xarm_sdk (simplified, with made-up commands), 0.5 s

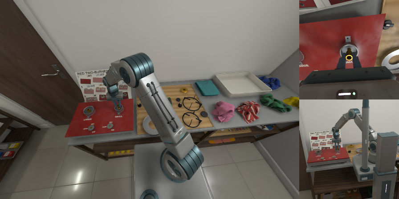R 474 350 126, -15 1 -99, 0 -100 -1, 19. Base. Camera -1 143 759, 63 -6 -78, -9 -100 0
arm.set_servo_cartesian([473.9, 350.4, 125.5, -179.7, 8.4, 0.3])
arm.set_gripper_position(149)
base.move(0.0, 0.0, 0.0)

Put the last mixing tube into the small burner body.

arm.set_servo_cartesian([473.7, 348.5, 119.3, -179.7, 7.9, 0.3])
arm.set_gripper_position(1)
